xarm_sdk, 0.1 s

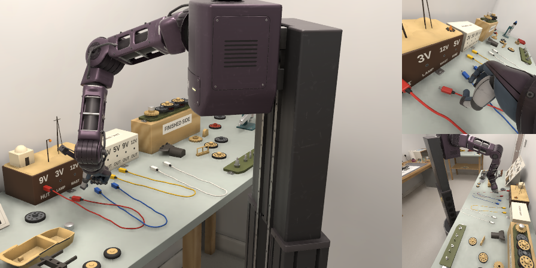R 354 -375 55, 32 -23 -92, -58 -81 0, 9, tips 15 24 91, 15 55 91, 5 37 62, -8 34 55, -18 33 50. Base. Camera 323 968 664, -21 -92 -32, -98 22 2
arm.set_servo_cartesian([354.3, -374.6, 54.6, 179.9, -23.2, -35.6])
arm.set_gripper_position(98)
arm.move_thumb(14.6, 23.9, 90.5)
arm.move_index(14.6, 55.0, 91.5)
arm.move_middle(5.4, 36.5, 62.5)
arm.move_ring(-8.5, 33.6, 55.2)
arm.move_little(-17.9, 32.8, 50.0)
base.move(0.0, 0.0, 0.0)

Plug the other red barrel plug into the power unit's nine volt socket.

arm.set_servo_cartesian([356.1, -375.6, 51.4, 179.8, -23.4, -35.3])
arm.set_gripper_position(95)
arm.move_thumb(14.6, 24.1, 90.5)
arm.move_index(14.8, 55.5, 92.1)
arm.move_middle(5.3, 36.9, 62.0)
arm.move_ring(-8.5, 33.5, 55.2)
arm.move_little(-17.3, 32.9, 49.5)
